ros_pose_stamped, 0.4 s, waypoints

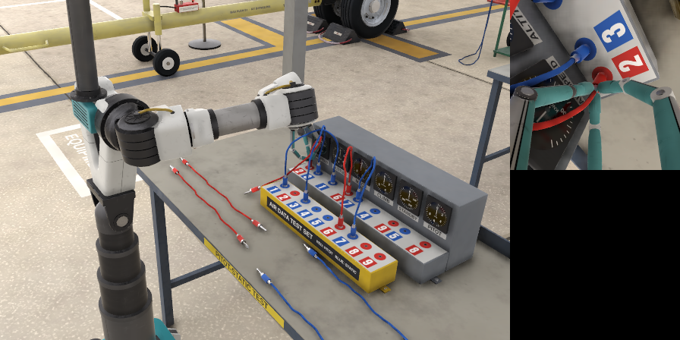R 704 -11 113, 34 -1 -94, -43 88 -17, 5, tips 0 -8 199, 9 6 199, -7 3 199. Base. Camera -407 -1311 1020, 49 72 -49, 83 -56 1
pose: {position: {x: 0.7038, y: -0.0107, z: 0.1134}, orientation: {x: -0.236, y: 0.956, z: -0.048, w: 0.166}}
gripper: {position: 0.0045}
thumb: {thumb_x: 0.0000, thumb_y: -0.0084, thumb_z: 0.1991}
index: {index_x: 0.0085, index_y: 0.0056, index_z: 0.1986}
middle: {middle_x: -0.0066, middle_y: 0.0034, middle_z: 0.1988}
base: {forward: 0.0000, left: 0.0000, turn_left: 0.000}

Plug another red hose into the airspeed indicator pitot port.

pose: {position: {x: 0.7038, y: -0.0107, z: 0.1114}, orientation: {x: -0.235, y: 0.956, z: -0.047, w: 0.171}}
gripper: {position: 0.0129}
thumb: {thumb_x: 0.0000, thumb_y: 0.0026, thumb_z: 0.1941}
index: {index_x: -0.0065, index_y: -0.0034, index_z: 0.1916}
middle: {middle_x: 0.0064, middle_y: -0.0036, middle_z: 0.1918}
base: {forward: 0.0003, left: 0.0004, turn_left: 0.000}
